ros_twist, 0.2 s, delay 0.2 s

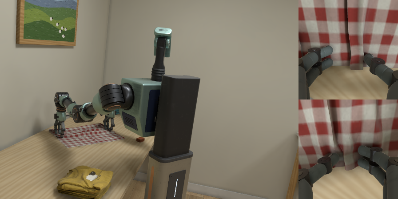R 673 -144 17, 0 0 -100, 100 -3 0, 30, tips 0 -24 145, 12 24 146, -12 23 146. L 674 216 22, 1 0 -100, -100 3 -1, 51, tips 0 35 146, 12 -33 147, -12 -34 147. Base. Camera -962 892 646, 75 -63 -19, -62 -77 12

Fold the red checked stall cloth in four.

right_twist: {linear: {x: 0.000, y: 0.000, z: -0.005}, angular: {x: 0.00, y: 0.00, z: 0.00}}
right_gripper: {position: 0.021}
right_thumb: {thumb_x: 0.000, thumb_y: 0.000, thumb_z: 0.000}
right_index: {index_x: 0.000, index_y: 0.000, index_z: 0.000}
right_middle: {middle_x: 0.000, middle_y: 0.000, middle_z: 0.000}
left_twist: {linear: {x: -0.004, y: -0.001, z: -0.016}, angular: {x: 0.00, y: 0.00, z: 0.00}}
left_gripper: {position: 0.051}
left_thumb: {thumb_x: 0.000, thumb_y: 0.000, thumb_z: 0.000}
left_index: {index_x: 0.000, index_y: 0.000, index_z: 0.000}
left_middle: {middle_x: 0.000, middle_y: 0.000, middle_z: 0.000}
cmd_vel: {linear: {x: 0.000, y: 0.000}, angular: {z: 0.00}}
